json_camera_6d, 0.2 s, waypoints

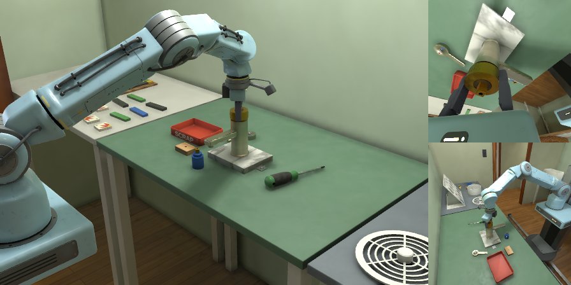R 69 -75 1433, 4 91 42, -9 42 -90, 51. Base. Camera 680, -4 -91 -42
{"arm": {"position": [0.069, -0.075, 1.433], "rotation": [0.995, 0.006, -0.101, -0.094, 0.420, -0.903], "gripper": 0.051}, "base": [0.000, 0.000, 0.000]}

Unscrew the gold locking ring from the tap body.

{"arm": {"position": [0.081, -0.077, 1.432], "rotation": [0.943, -0.168, 0.287, 0.331, 0.392, -0.858], "gripper": 0.042}, "base": [0.000, 0.000, 0.000]}
